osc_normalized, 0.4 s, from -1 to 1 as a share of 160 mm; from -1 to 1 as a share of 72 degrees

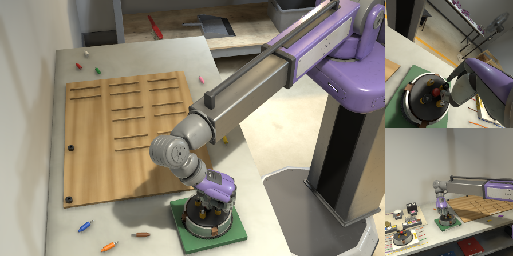R 626 295 951, -1 0 -100, -91 42 1, 11, tips 15 26 122, 15 69 123, 7 36 87, -8 32 78, -18 32 70. Base. Camera 997 916 1847, -32 -67 -67, -90 43 0

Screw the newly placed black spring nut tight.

[0.004, 0.000, 0.005, -0.003, -0.006, -0.013, 0.95, 0.001, 0.037, 0.000, -0.004, -0.042, -0.010, 0.000, 0.000, 0.000, 0.000, 0.000, 0.000, 0.000, 0.000, 0.000, 0.000, 0.000, 0.000]
